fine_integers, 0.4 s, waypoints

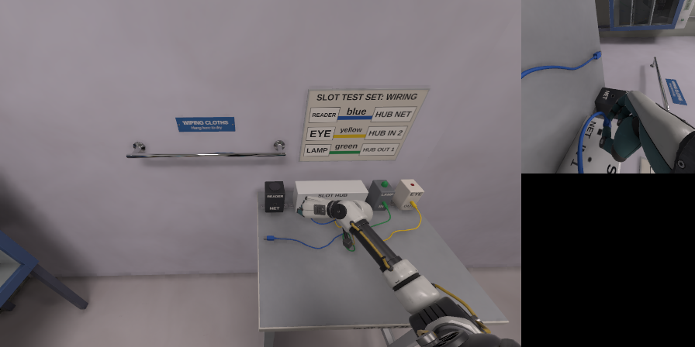R 534 -416 77, 72 -26 -64, 34 94 0, 4, tips 17 32 107, 18 57 111, 6 46 63, -10 44 55, -22 42 51. Base. Camera 75 -37 706, 73 -29 -62, -37 -93 0
53430,-41619,7691,3958,22391,-1865,400,1722,3236,10736,1797,5710,11088,633,4562,6256,-1035,4367,5517,-2199,4198,5062,0,0,0

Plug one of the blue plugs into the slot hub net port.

54356,-41798,5850,4000,22645,-1180,0,1799,4251,10133,2156,4201,10092,634,4562,6269,-974,4304,5555,-2147,4194,5102,78,17,-3
